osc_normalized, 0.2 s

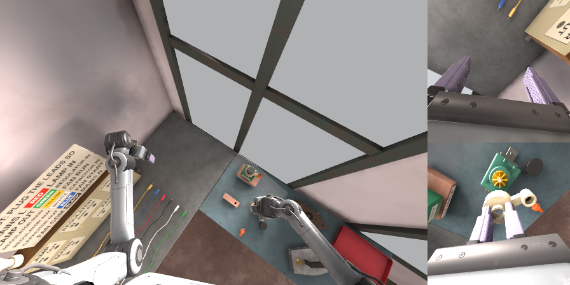R 265 -206 146, 0 0 -100, -95 -30 0, 24. L 386 373 315, 0 0 -100, 0 100 0, 94. Base. Camera 215 9 1098, 36 6 -93, 16 -99 0

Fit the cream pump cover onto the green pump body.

[0.011, -0.142, -0.018, 0.001, -0.007, 0.402, 1.00, 0.000, 0.000, 0.000, 0.000, 0.000, 0.000, -1.00, 0.000, 0.000, 0.000]
